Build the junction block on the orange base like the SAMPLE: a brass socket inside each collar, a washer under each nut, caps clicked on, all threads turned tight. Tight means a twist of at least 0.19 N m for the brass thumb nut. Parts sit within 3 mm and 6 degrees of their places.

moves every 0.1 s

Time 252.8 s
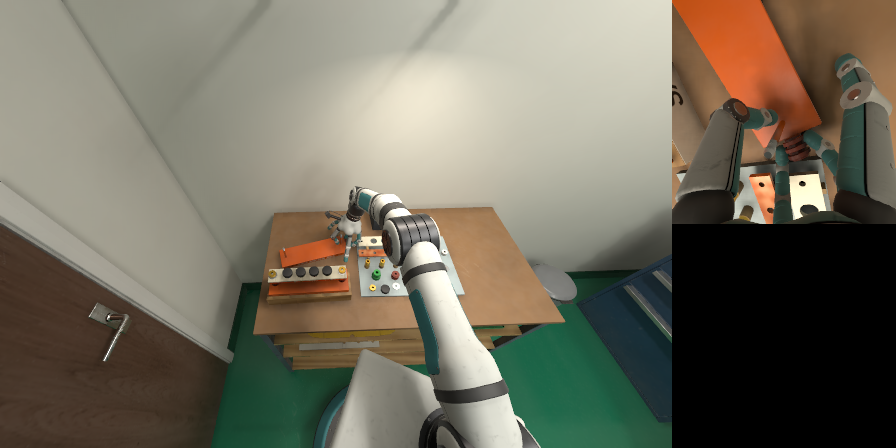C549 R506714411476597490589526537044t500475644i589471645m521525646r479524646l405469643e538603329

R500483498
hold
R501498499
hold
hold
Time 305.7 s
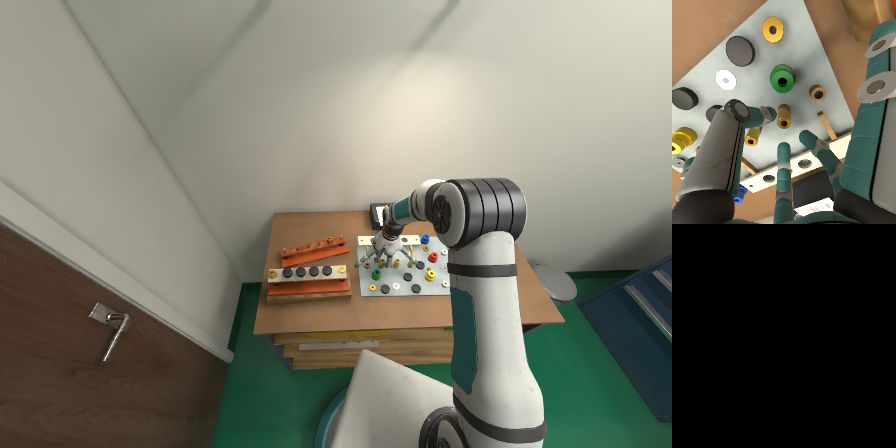C549 R546706383500600500493500600040t500472647i613464629m517523646r483523647l387464629e549567314

hold
hold
R500499499
hold
hold
hold
R500499499
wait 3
R501505499t500503500m498498500r502497500
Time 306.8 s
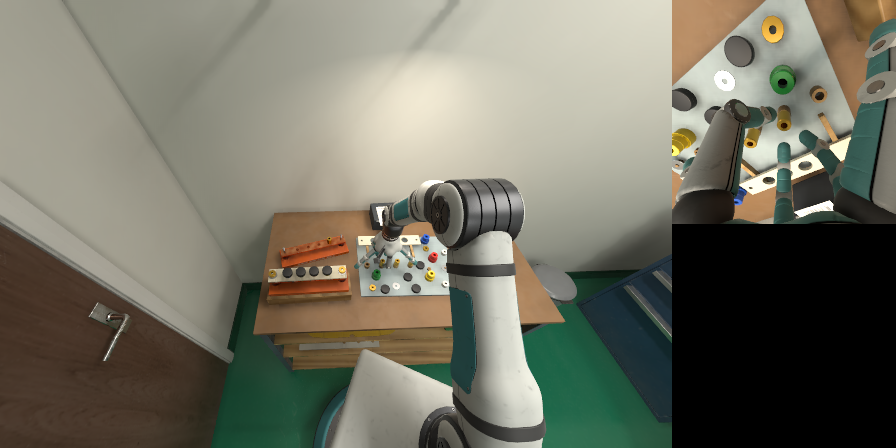C549 R546706383500600500492500600040t500472647i613464629m517523646r483523647l387464629e549568315

R501510499t500507500m496495500r504494500
R500511499t500510500m494492500r506492500
R500509498t500511500m493491500r507491500
Rt500502499m499498499r502498499
Rt500506497i497501503m496495497r504494497l503501503
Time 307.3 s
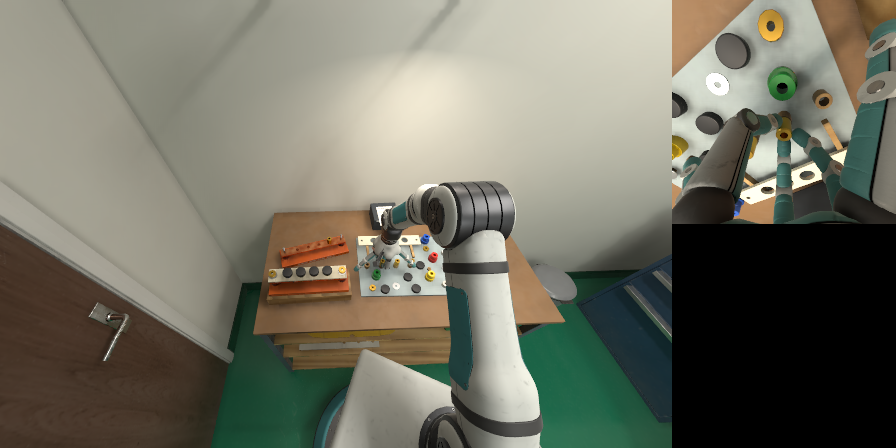C549 R545711383500600500492500600019t500483647i613464629m510515647r490514647l387464629e549571317

R501499499t500503500i500499500m499498500r502497500l500499500
Rt500501501m498498501l499500499
Rt500501499i500499500m500499499r501499499l500500499
Rt500506495i495502504m497495496r504495495l503501503
Rt500511492i494502505m495492493r506492493l505501504
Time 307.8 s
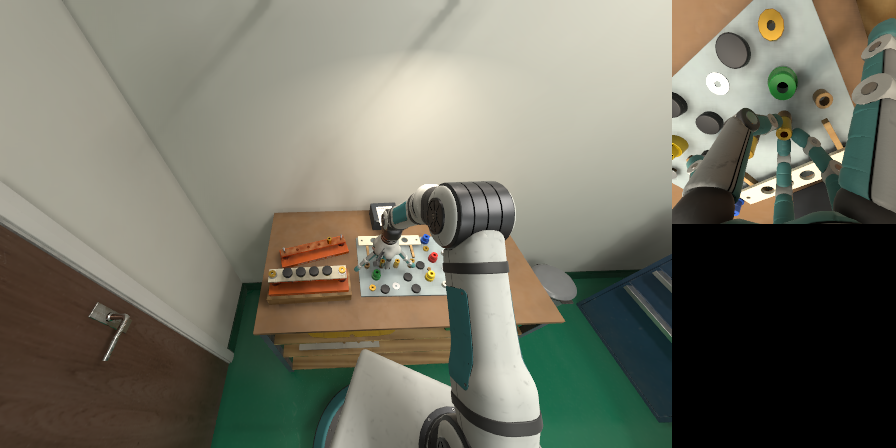C549 R546711383500600500492500600016t500484646i611463630m510513646r491512646l391465632e549571317

R500498499t500511494i494502505m495493495l506502505
R500492498i494502505m495493496r505493496l506502505
R500485499i494502505l506502505
R499474500i494502504l505502504
R495466500i494502504m495492495l503501502
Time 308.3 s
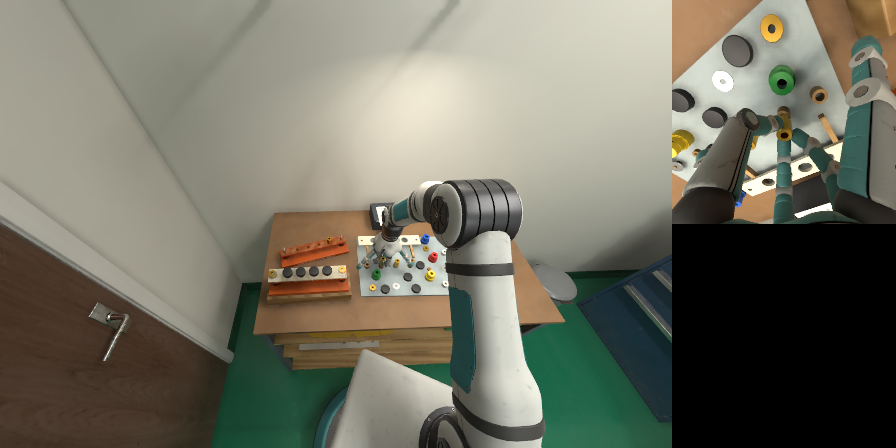C549 R545707383500600500492500600014t500485645i603466637m509513645r491512645l398467638e549567314

R486462503500499500500i494502504r505493495
R477465506500498500500i494502504
R466475510500497500500i494502504l499500499
R458485512500496500500
R452493513500496500500
